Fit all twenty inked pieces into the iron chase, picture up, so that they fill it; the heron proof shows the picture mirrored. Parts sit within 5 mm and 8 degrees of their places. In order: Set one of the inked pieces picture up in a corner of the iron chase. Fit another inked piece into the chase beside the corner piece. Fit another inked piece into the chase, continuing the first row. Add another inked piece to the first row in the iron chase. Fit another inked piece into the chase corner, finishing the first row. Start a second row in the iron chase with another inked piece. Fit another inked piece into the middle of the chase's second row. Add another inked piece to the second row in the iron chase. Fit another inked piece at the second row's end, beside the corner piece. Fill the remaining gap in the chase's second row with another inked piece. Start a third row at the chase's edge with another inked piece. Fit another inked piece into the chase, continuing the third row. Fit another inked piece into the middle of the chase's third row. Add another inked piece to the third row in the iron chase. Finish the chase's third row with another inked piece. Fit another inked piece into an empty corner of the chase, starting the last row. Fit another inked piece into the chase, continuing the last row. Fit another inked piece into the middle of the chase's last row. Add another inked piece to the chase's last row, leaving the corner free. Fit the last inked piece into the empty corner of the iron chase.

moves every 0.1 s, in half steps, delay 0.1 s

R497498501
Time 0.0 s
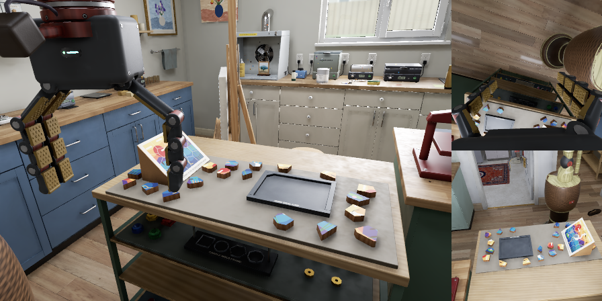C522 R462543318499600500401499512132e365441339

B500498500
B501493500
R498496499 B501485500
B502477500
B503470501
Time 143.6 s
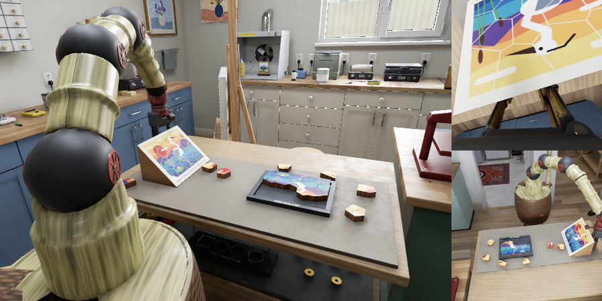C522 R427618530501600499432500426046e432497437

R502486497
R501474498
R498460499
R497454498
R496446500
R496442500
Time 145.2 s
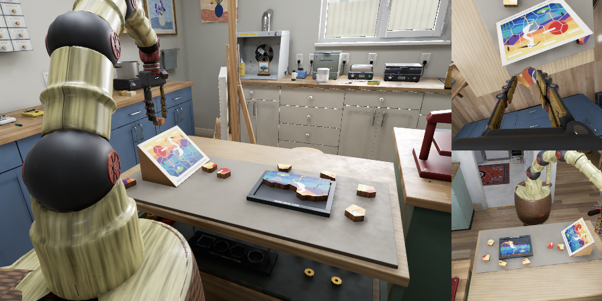C522 R427575529500600500432500427046e433476425

R602492427500530500500
R607502421500554500500
R607512421498578499500
R604516423498592499500
R600520426498598499500
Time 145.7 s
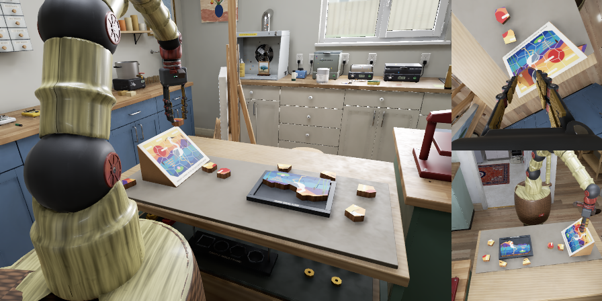C522 R453575511500600500408500461046e444465411

R598520429500600500500
R596520428500602500500
R597520427500602500500
R597522427498600499500
R596522428498600499500
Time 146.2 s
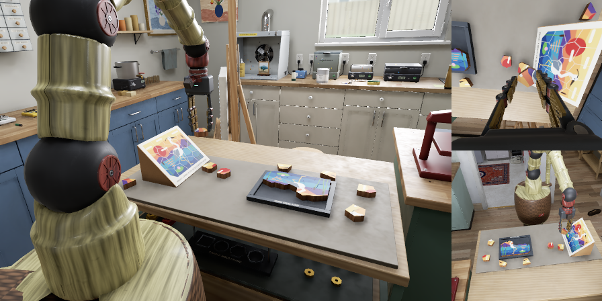C522 R477581493500600500412500547046e454461402

R596524428498600499500
R594524427500602500500
R594524427500602500500
R593526429498600499500
R593528429498600499500
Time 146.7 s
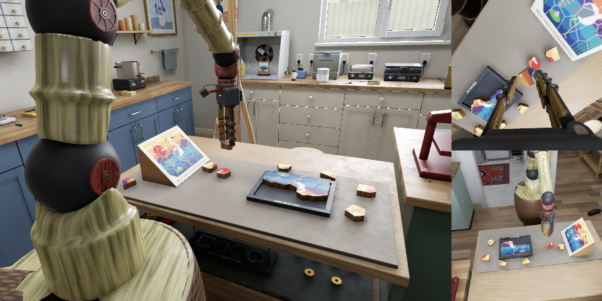C522 R501588475499600500480500598046e464460395

R593526429499600497500
R594528427499600497500
R594530427498596499500
R591532430500582500500
R585532436501564498500
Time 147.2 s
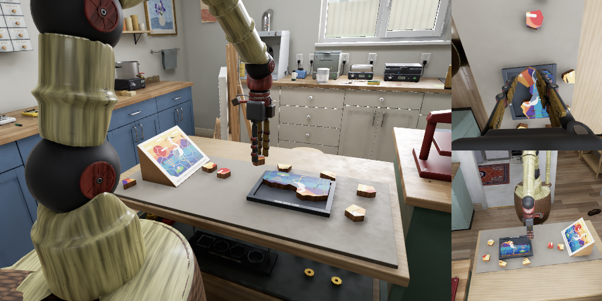C522 R525596457499600499561501579046e476463391

R574530443499540497500
R562530452499520497500
R547530462499506497500
R532530472
R518522485
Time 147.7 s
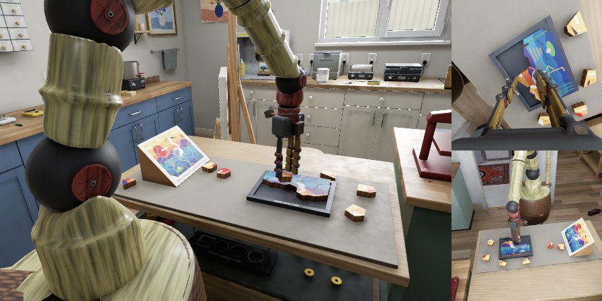C522 R542605445499600500579501561046e485467389

R508516493
R501508498
hold
hold
hold
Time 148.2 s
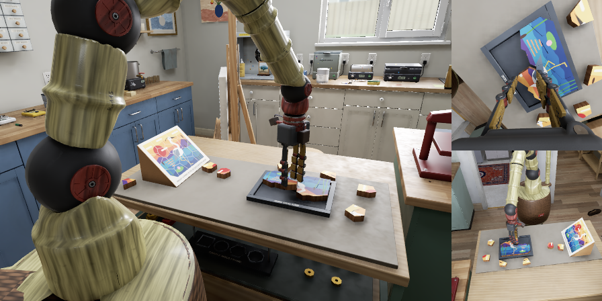C522 R544608444500600500579500561046e487469389

hold
R497496498
R494496499
Re507500511
hold
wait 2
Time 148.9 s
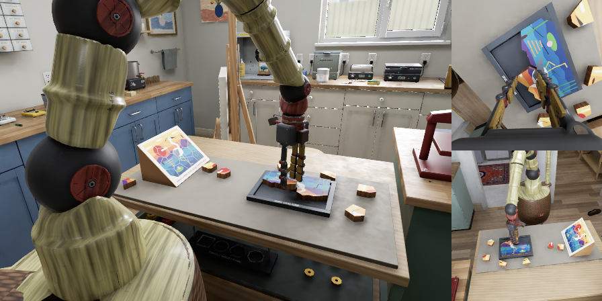C522 R543608444500600500579500561046e487468390

hold
R498498499
R498504499
R498508499
R497510498
R498508499
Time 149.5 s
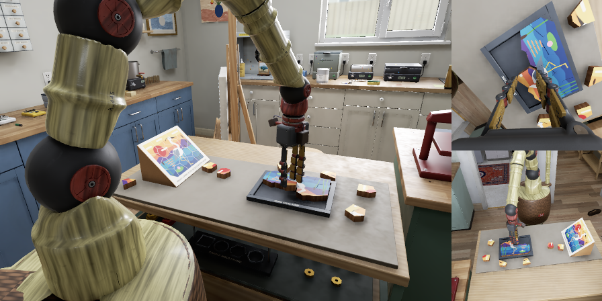C522 R543610444500600500579500561046e487469390

R500508500
R502506501
R502504501
R501502503
R500504500
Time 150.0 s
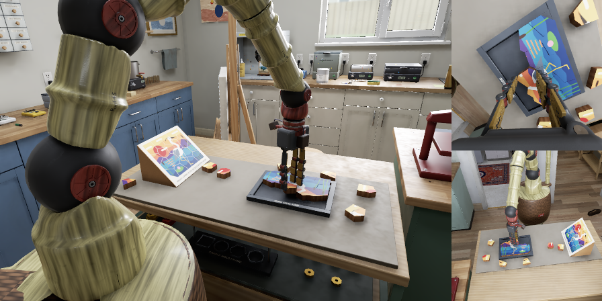C522 R544613445500600500579500561046e488471392

R498504499
R498504499
R498502499
hold
hold
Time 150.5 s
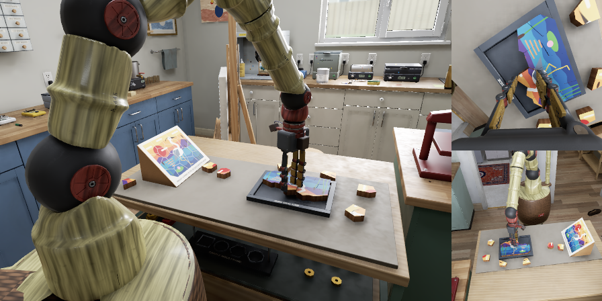C522 R544614445500600500579500561046e489472392

hold
R497496498500500500515
hold
hold
hold
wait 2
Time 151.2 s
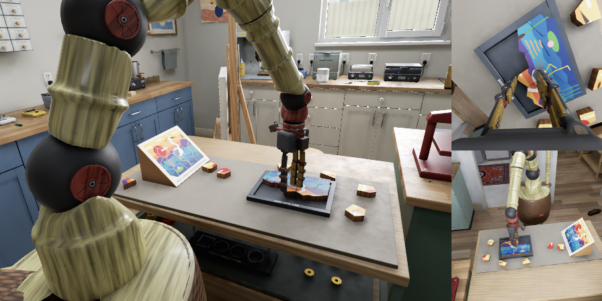C522 R544614445500600500579500561052e489472392

hold
hold
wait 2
R498490499
R496484500500498500500
R487480506500494500500
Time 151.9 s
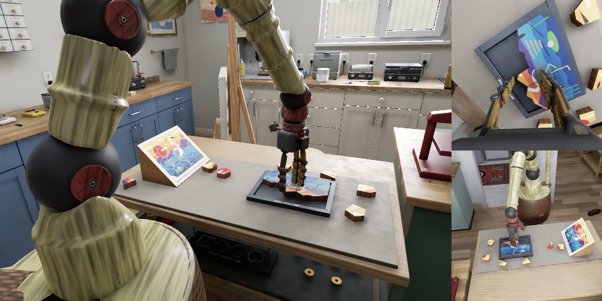C522 R544613445500600500579500562061e489471392

R472482516500488500500
R451486534500478500500
R430492550500466500500
R410496564500456500500
R399498572500450500500
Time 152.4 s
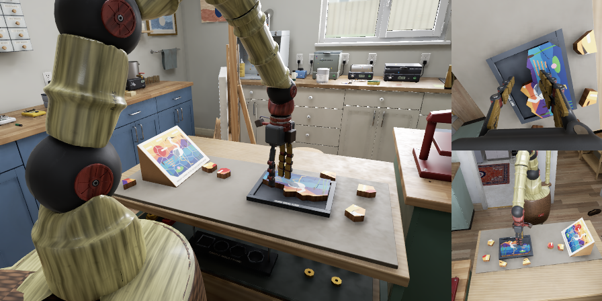C522 R531611455500600499563501578061e481469396

R393496575500448500500
R393496575502448501500
R393496575502448501500
R396498574502448501500
R403498569502452501500
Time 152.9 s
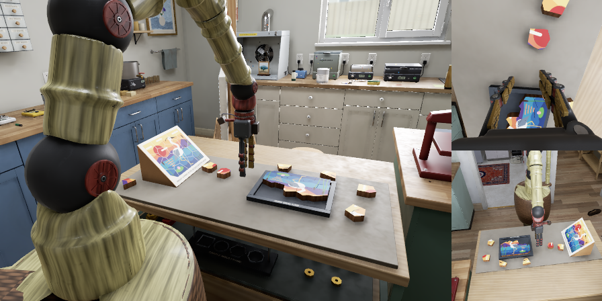C522 R505611474501600499522501598061e469470405

R418500559501460503500
R441502542501472503500
R462504527502482501500
R483504513502490501500
R494502503
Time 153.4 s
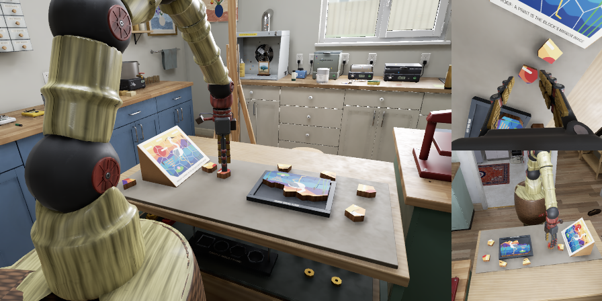C522 R491613485500600499499501600061e463472411

hold
R501498498
hold
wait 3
R499498497
hold
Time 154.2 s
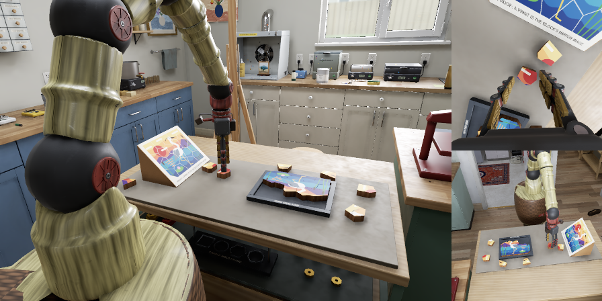C522 R491613485500600500498500600061e463473411

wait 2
R499504497
R501514498
R499520497
R499518497
R499510497
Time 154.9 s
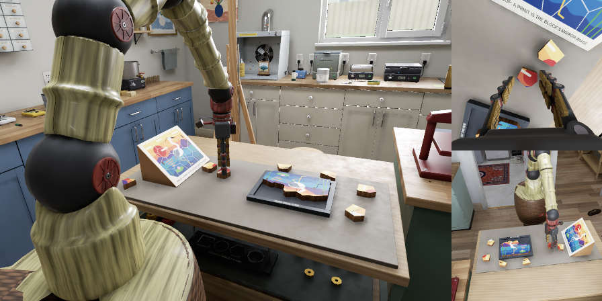C522 R491617485500600499498501600061e464475413

hold
hold
R498498499500500500482
R498498499
hold
hold
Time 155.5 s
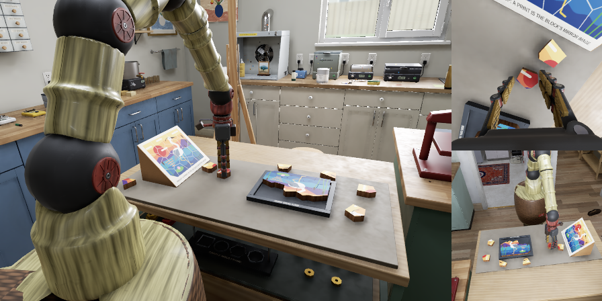C522 R491618485500600499498501600058e464475413

hold
hold
hold
hold
hold
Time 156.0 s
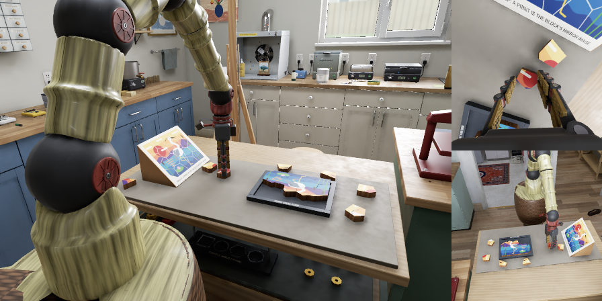C522 R491618485500600499498501600052e464475413

hold
R503486495501496498500
R508472491501492498500
R520456481500478500500
R531450469499462502500
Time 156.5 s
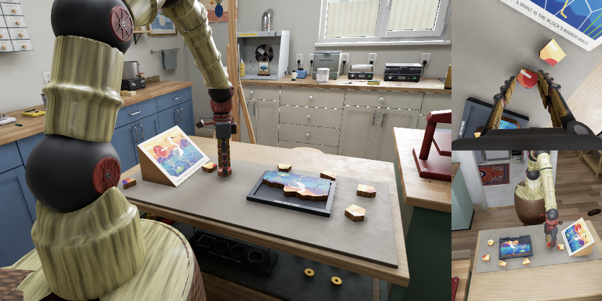C522 R493614483500600500491500600052e464472410

R548454456500440500500
R562464448500426500500
R571480439498416499500
R575492437498410499500
R576498435498408499500
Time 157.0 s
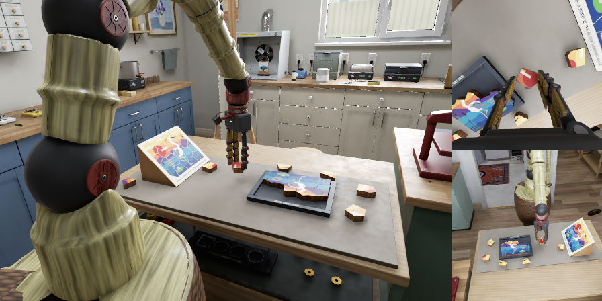C522 R508607471499600500434500575052e470467401

R576498435499408497500
R576496435499408497500
R573496436499410497500
R565498443498418499500
R556500451498428499500
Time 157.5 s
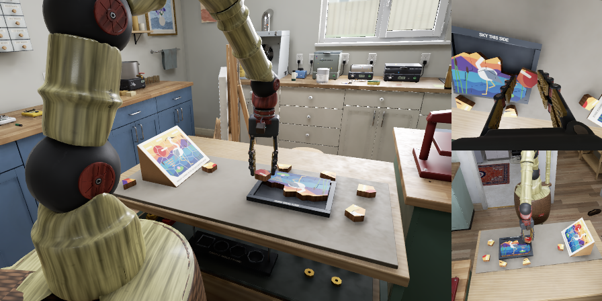C522 R526607456499600500401499514052e477466395

R541502464499448497500
R526502475501466498500
R510504487501482498500
R501502494
hold
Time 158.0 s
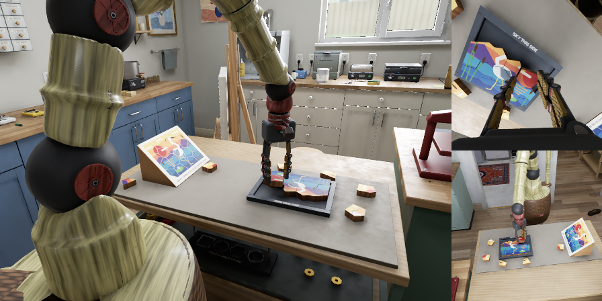C522 R534609450500600500402500479052e482467392

hold
R498496499
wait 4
R497496498
hold
hold
hold
R498498499
R498504499
R497508498
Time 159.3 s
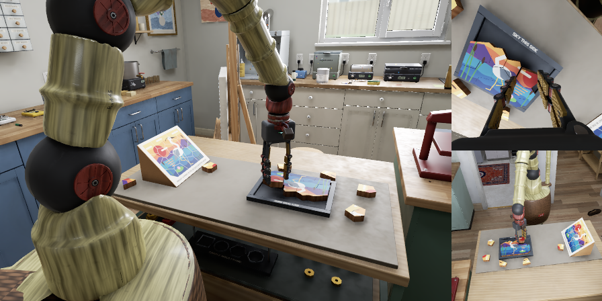C522 R534609450500600500402500479052e482467392

R497510498
R498508499500500500500
R500506500
R503504502
R503504502
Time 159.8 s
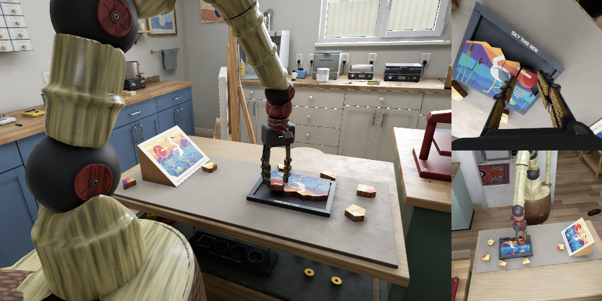C522 R534612450500600500402500479052e483469393

R502504501
R500504500
R498504499
R498504496
R498502496
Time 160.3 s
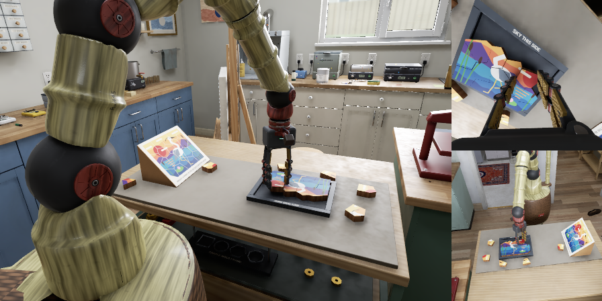C522 R535614451500600500402500479052e484470394

hold
R498498499
hold
hold
R497496498500500500515
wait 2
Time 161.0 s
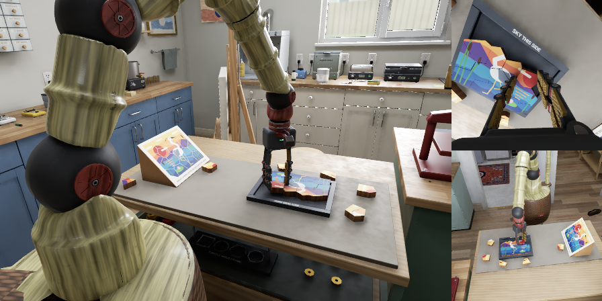C522 R534615450500600500402500479052e484471395

hold
hold
hold
hold
hold
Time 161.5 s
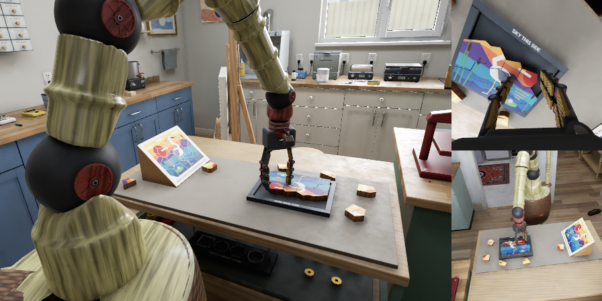C522 R534615450500600500402500479067e484471395

R497490498500500500489
R495482497
R483478497500498500500
R467480497500496500500
R439486498501494498500
R414492497501494498500
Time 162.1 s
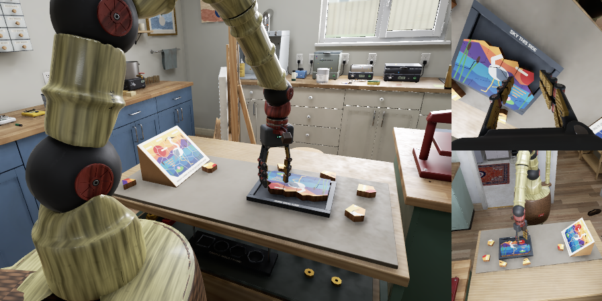C522 R530611450500600500403500478056e480467393

R389496497500494500500
R376496499500494500500
R369496499499494502500
R367498500499496502500
R367498503501496503500
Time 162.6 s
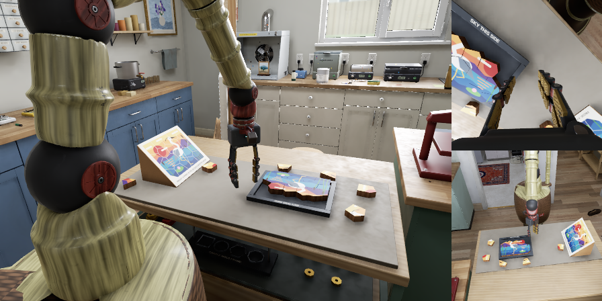C522 R502611450501600499404501473056e464461391

R367498503501496503500
R366498504501496503500
R367496507499496502500
R367498512499494502500
R368496514
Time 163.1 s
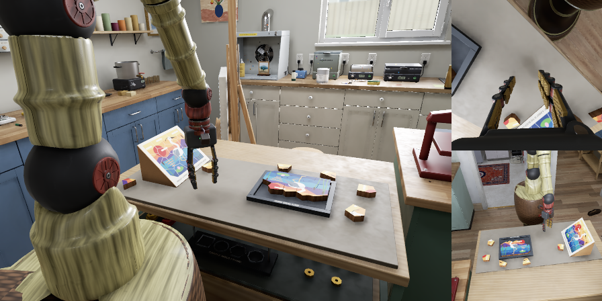C522 R468611452501600499405501469056e449458390

R368498517501496503500
R370498518501496503500
R372498523501496503500
R373496529500496504500
R375496537500494504500
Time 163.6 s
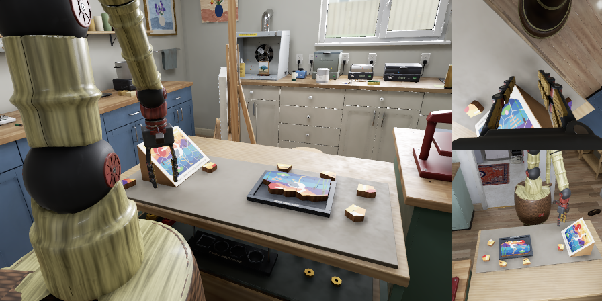C522 R436611457502600499406502466056e434459393

R381496543
R394498548501496503500
R414500550501496503500
R441504542501496503500
R466504531
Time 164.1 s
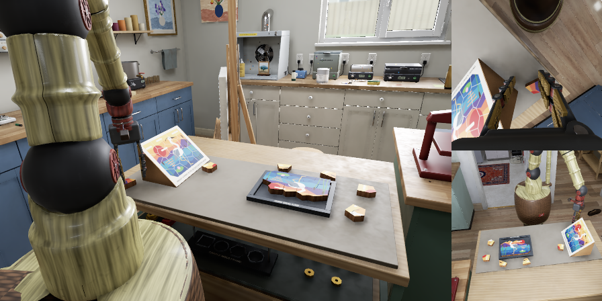C522 R409612468502600499407501462056e423463401

R487504515
R497502505
hold
R500498500502498501500
hold
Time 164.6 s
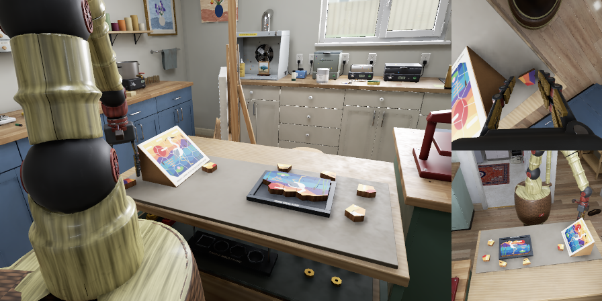C522 R406613471501600499408500462056e422465403

hold
hold
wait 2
R505496496
R506496497
hold
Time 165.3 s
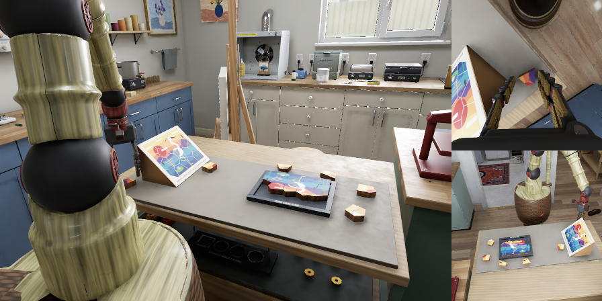C522 R406613471501600500408500461056e422465402

hold
hold
R501506498
R502514497
R504520498
R503516499
